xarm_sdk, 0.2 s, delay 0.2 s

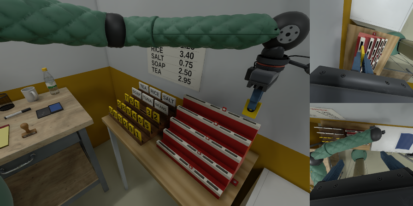R 654 -232 678, 0 0 -100, 0 -100 0, 110. L 681 -330 226, 0 1 -100, -95 30 1, 7. Camera 199 -256 474, 72 45 -53, 51 -86 -3
right.set_servo_cartesian([653.6, -232.1, 677.6, -180.0, 0.1, 0.0])
right.set_gripper_position(850)
left.set_servo_cartesian([681.1, -329.9, 225.6, 179.6, 0.3, -107.4])
left.set_gripper_position(54)

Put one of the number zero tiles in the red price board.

right.set_servo_cartesian([653.8, -229.8, 677.8, -180.0, 0.1, 0.0])
left.set_servo_cartesian([680.8, -337.7, 214.2, 179.8, 0.1, -107.5])
left.set_gripper_position(1)
